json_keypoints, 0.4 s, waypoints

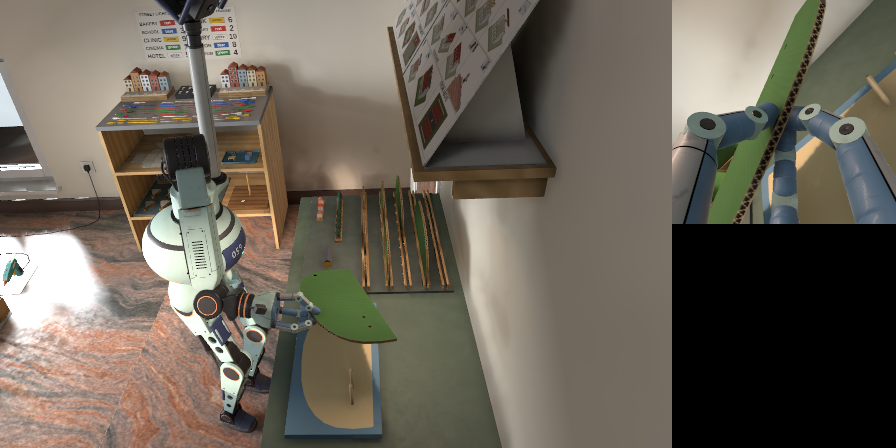R 515 -371 1019, 98 16 -13, -9 -26 -96, 1, tips 0 -13 146, 5 4 145, -5 4 145. Base. Camera 879 -1192 1909, -27 77 -57, 95 30 -6
{"arm": {"points": [397.5, -389.6, 1035.1, 515.8, -367.8, 1029.2, 514.0, -373.3, 1009.1], "thumb": [0.0, -12.8, 146.0], "index": [5.1, 3.7, 145.3], "middle": [-4.9, 4.1, 145.2]}, "base": [0.0, 0.0, 0.000]}

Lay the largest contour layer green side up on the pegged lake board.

{"arm": {"points": [386.9, -413.4, 975.5, 508.7, -421.4, 987.3, 503.2, -420.0, 937.4], "thumb": [0.0, 13.3, 129.2], "index": [-24.3, -14.2, 117.9], "middle": [24.3, -14.1, 117.9]}}
